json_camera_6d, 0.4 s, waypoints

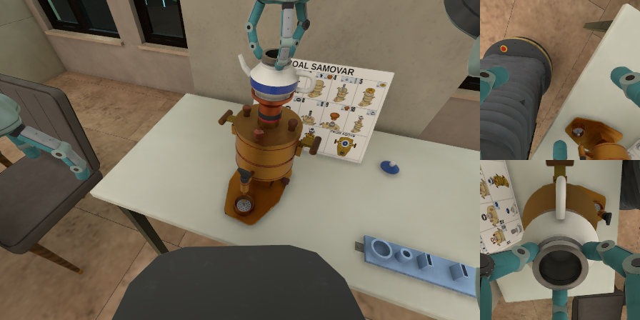R 73 -209 427, 1 67 74, -84 41 -36, 52, tips 0 -33 146, 29 17 146, -30 17 146. L -317 25 331, 0 67 74, -60 -59 54, 118, tips 0 67 147, 58 -34 147, -58 -33 147. Base. Camera 571, 0 -67 -74
{"right": {"position": [0.073, -0.209, 0.427], "rotation": [0.548, 0.615, -0.567, -0.836, 0.409, -0.365], "gripper": 0.052, "thumb": [0.000, -0.033, 0.146], "index": [0.029, 0.017, 0.146], "middle": [-0.030, 0.017, 0.146]}, "left": {"position": [-0.317, 0.025, 0.331], "rotation": [-0.801, 0.445, -0.402, -0.599, -0.590, 0.541], "gripper": 0.118, "thumb": [0.000, 0.067, 0.147], "index": [0.058, -0.034, 0.147], "middle": [-0.058, -0.033, 0.147]}, "base": [0.000, 0.000, 0.000]}

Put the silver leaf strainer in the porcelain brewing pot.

{"right": {"position": [0.073, -0.209, 0.427], "rotation": [0.548, 0.616, -0.566, -0.836, 0.409, -0.364], "gripper": 0.067, "thumb": [0.000, -0.043, 0.146], "index": [0.037, 0.021, 0.147], "middle": [-0.038, 0.021, 0.146]}, "left": {"position": [-0.317, 0.025, 0.331], "rotation": [-0.801, 0.444, -0.402, -0.599, -0.590, 0.541], "gripper": 0.119, "thumb": [0.000, 0.067, 0.147], "index": [0.058, -0.033, 0.147], "middle": [-0.058, -0.033, 0.147]}, "base": [0.000, 0.000, 0.000]}
